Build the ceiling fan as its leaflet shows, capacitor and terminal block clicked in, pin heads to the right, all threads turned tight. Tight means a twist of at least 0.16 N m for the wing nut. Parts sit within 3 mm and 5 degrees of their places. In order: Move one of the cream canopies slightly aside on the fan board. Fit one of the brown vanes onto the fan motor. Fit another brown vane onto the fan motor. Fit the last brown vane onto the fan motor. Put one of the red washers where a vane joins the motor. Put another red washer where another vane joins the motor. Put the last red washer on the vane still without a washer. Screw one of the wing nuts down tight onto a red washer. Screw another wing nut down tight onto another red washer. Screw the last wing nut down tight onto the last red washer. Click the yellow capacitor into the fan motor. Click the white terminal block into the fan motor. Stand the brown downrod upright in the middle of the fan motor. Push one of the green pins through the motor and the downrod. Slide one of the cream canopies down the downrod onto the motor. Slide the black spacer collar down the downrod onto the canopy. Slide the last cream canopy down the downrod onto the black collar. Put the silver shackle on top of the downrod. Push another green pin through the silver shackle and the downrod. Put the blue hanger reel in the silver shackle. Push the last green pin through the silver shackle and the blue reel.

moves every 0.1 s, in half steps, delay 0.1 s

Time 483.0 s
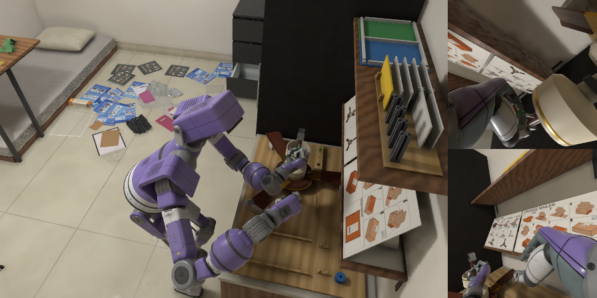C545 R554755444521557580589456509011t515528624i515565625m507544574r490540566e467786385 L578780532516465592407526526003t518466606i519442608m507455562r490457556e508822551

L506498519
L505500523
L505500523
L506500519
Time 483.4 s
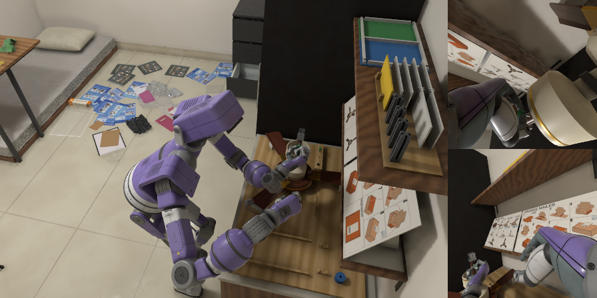C545 R554755444521557580589456509011t515528624i515565625m507544574r490540566e467786385 L579780536516465592407526526003t518466606i519442608m507455562r490457556e508822554

L505500516
L503500515
L502500513
hold
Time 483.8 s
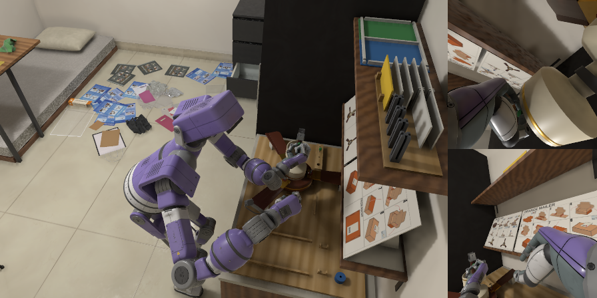C545 R554755444521557580589456509011t515528624i515565625m507544574r490540566e467786385 L580780540516465592407526526003t518466606i519442608m507455562r490457556e508822557

hold
L500500500
hold
Lt499498499i500505498
Lt500499499i500502499
Lt500501500i500499500
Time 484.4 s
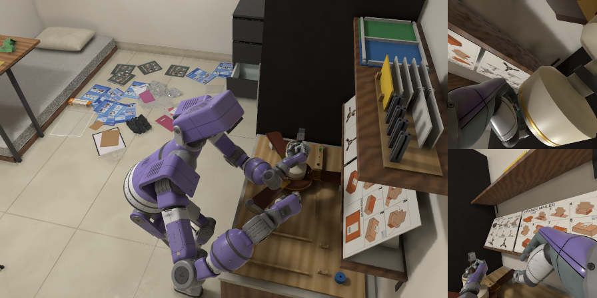C545 R554755444521557580589456509011t515528624i515565625m507544574r490540566e467786385 L580780540516465592407526526003t518466606i518442608m507455562r490457556e507822557

Lt500502500
Lt500503500i500498500
Lt500503500i500498500
Lt500505500i500493499m500501502r500501502
